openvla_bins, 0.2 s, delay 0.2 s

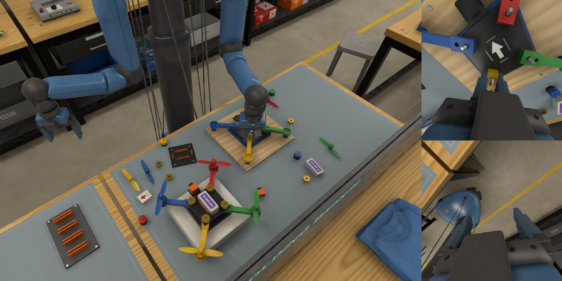R -542 -18 1049, 0 62 78, -99 10 -8, 94. L 154 -10 1119, 0 62 78, 99 9 -8, 21. Base. Camera 1720, 0 -62 -78

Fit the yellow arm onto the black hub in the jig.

128 128 128 128 128 128 255 128 128 128 128 128 128 99 128 128 128
